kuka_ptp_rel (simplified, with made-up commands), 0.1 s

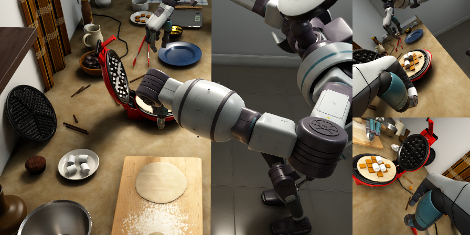R joints 125 59 -68 120 84 -76 27, 680 -168 138, 0 0 -100, 82 57 0, 13, tips 21 34 154, 23 81 155, 8 54 93. L joints -25 121 68 99 134 -69 -56, 700 254 120, 0 1 -100, -5 100 1, 8, tips 21 -37 153, 24 -77 155, 8 -55 91. Torso joints 293. Camera 727 1212 999, -6 -74 -67, -100 9 0

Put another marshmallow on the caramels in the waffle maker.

R: GRIP(12.9)
L: PTP_REL {A1 0.15, A2 1.90, A3 0.21, A4 1.02, A5 0.31, A6 1.37, A7 1.29}
L: GRIP(6.8)
